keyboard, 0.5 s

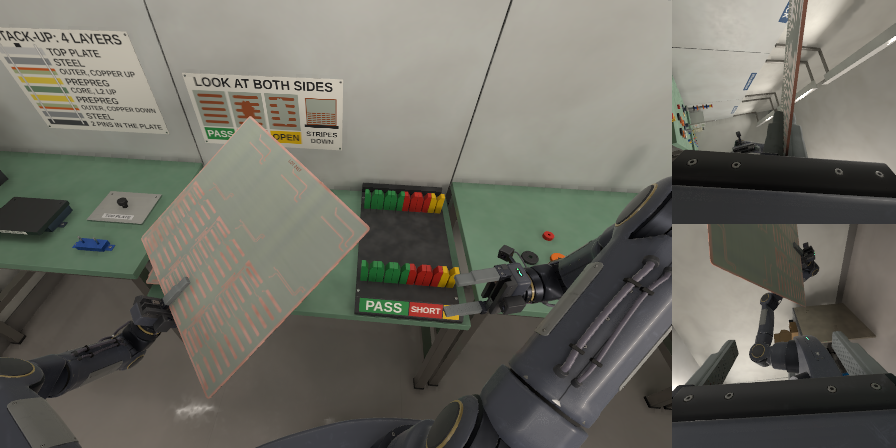R 233 559 329, -99 8 -13, 7 100 2, 110. L -351 658 420, 68 -54 49, -44 -84 -32, 2. Base. Head -14 47. Camera 925, 0 73 68, 100 0 0

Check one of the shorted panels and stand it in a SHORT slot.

L> d45 r33 w8 i4 e15 l7 x1
